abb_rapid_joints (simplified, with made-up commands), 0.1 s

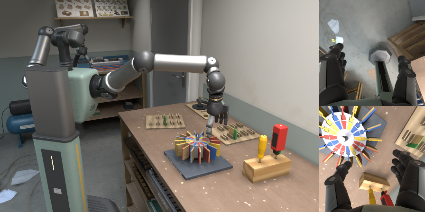R joints 42 138 -86 60 -71 54 48, -55 -813 172, 19 -5 -98, 91 -37 19, 101, tips 0 -61 146, 23 57 147, 0 57 147, -23 57 147. L joints 141 12 -143 65 -84 59 -148, 605 235 277, 1 0 -100, 0 -100 0, 126, tips 0 76 145, 23 -74 147, 0 -74 147, -23 -74 147. Torso joints 632. Base. Camera -1156 -840 678, 91 24 -35, 25 -97 -1
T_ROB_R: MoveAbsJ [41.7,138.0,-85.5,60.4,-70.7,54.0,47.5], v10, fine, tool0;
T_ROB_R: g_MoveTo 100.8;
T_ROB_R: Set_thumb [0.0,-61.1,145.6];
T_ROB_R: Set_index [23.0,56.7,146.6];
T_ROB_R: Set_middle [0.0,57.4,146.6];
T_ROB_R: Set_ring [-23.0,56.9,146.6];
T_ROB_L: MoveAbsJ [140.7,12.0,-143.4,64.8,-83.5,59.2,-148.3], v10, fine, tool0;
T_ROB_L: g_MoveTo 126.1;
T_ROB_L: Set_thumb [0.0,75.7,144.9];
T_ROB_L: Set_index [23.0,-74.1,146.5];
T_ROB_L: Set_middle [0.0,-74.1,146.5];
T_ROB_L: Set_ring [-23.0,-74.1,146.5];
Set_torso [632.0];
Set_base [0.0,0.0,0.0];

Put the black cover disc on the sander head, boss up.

T_ROB_R: MoveAbsJ [37.4,135.9,-78.4,64.8,-70.2,52.3,46.8], v400, fine, tool0;
T_ROB_R: g_MoveTo 86.1;
T_ROB_R: Set_thumb [0.0,-55.1,144.6];
T_ROB_R: Set_index [23.0,45.2,146.6];
T_ROB_R: Set_middle [0.0,46.4,146.7];
T_ROB_R: Set_ring [-23.0,45.3,146.6];
T_ROB_L: MoveAbsJ [140.8,12.0,-143.3,64.9,-83.6,59.2,-148.3], v10, fine, tool0;
